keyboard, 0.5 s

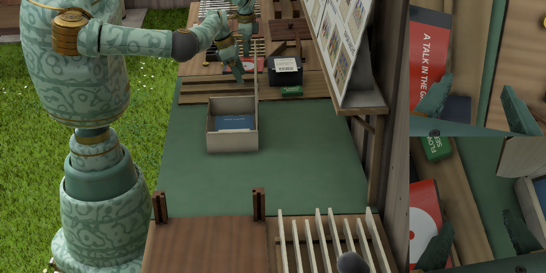R 67 853 1821, 36 93 -6, -15 -1 -99, 64. L 101 850 2027, 1 100 2, 15 -2 99, 64. Base. Camera 1759, -3 51 86, 100 7 0

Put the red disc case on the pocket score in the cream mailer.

R> a21 s28 q2 L> a31 s27 q3
